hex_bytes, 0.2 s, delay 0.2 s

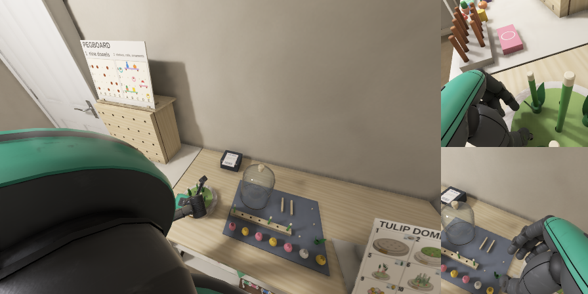R 400 235 117, -40 91 12, 29 1 96, 30, tips 15 24 125, 21 69 126, 4 70 125, -12 70 122, -28 72 109. L -156 655 397, 11 91 39, 96 1 -28, 16, tips 15 -24 124, 16 -66 125, 7 -44 73, -10 -40 65, -21 -39 59. Base. Head 42 38. Camera 714, 0 62 78, 100 0 0

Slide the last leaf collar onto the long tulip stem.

800800800800800800B008008008008008008008008008008008008008008008006FD9A36A377B813941DB38008008008007DA8098008008008008008008027F580C800800800800800
